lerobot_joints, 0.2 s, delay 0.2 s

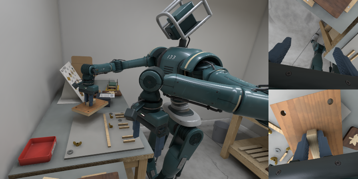R joints 74 22 -75 76 -107 95 1, 536 -104 119, 0 0 -100, 77 -64 0, 20. L joints 66 84 -61 119 -89 97 55, 355 384 197, -2 0 -100, 36 -93 -1, 92. Torso joints 471. Base. Camera 515 732 498, -28 -91 -32, -96 27 7
{"right_j1.pos": 73.9, "right_j2.pos": 21.8, "right_j3.pos": -75.2, "right_j4.pos": 75.9, "right_j5.pos": -106.7, "right_j6.pos": 94.6, "right_j7.pos": 1.2, "right_grip.pos": 18, "left_j1.pos": 65.6, "left_j2.pos": 83.8, "left_j3.pos": -60.5, "left_j4.pos": 118.6, "left_j5.pos": -89.1, "left_j6.pos": 96.8, "left_j7.pos": 55.5, "left_grip.pos": 84, "t1.pos": 471.2, "forward.pos": 0.0, "left.pos": 0.0, "turn_left.pos": 0.0}

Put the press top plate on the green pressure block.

{"right_j1.pos": 74.4, "right_j2.pos": 30.0, "right_j3.pos": -72.5, "right_j4.pos": 82.3, "right_j5.pos": -105.1, "right_j6.pos": 98.1, "right_j7.pos": 13.8, "right_grip.pos": 9, "left_j1.pos": 65.6, "left_j2.pos": 83.8, "left_j3.pos": -60.5, "left_j4.pos": 118.5, "left_j5.pos": -89.1, "left_j6.pos": 96.9, "left_j7.pos": 55.4, "left_grip.pos": 84, "t1.pos": 471.2, "forward.pos": -0.2, "left.pos": -0.2, "turn_left.pos": 0.0}
